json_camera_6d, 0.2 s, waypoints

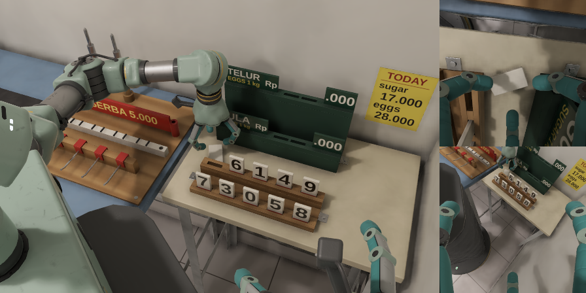R 106 152 426, -6 -10 99, 98 16 7, 142, tips 0 -82 147, 71 41 147, -71 41 147. L -18 -18 1085, 4 67 74, -22 -71 66, 56, tips 0 36 137, 31 -18 137, -31 -18 137. Base. Camera 836, -5 -67 -74
{"right": {"position": [0.106, 0.152, 0.426], "rotation": [0.167, -0.982, -0.088, 0.984, 0.161, 0.075], "gripper": 0.142, "thumb": [0.000, -0.082, 0.147], "index": [0.071, 0.041, 0.147], "middle": [-0.071, 0.041, 0.147]}, "left": {"position": [-0.018, -0.018, 1.085], "rotation": [-0.974, 0.193, -0.117, -0.221, -0.714, 0.665], "gripper": 0.056, "thumb": [0.000, 0.036, 0.137], "index": [0.031, -0.018, 0.137], "middle": [-0.031, -0.018, 0.137]}, "base": [0.000, 0.000, 0.000]}

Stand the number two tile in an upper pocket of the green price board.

{"right": {"position": [0.106, 0.151, 0.427], "rotation": [0.167, -0.982, -0.088, 0.984, 0.161, 0.074], "gripper": 0.142, "thumb": [0.000, -0.082, 0.147], "index": [0.071, 0.041, 0.147], "middle": [-0.071, 0.041, 0.147]}, "left": {"position": [-0.016, -0.011, 1.089], "rotation": [-0.980, 0.174, -0.100, -0.196, -0.718, 0.668], "gripper": 0.056, "thumb": [0.000, 0.036, 0.138], "index": [0.031, -0.018, 0.137], "middle": [-0.031, -0.018, 0.137]}, "base": [0.000, 0.000, 0.000]}
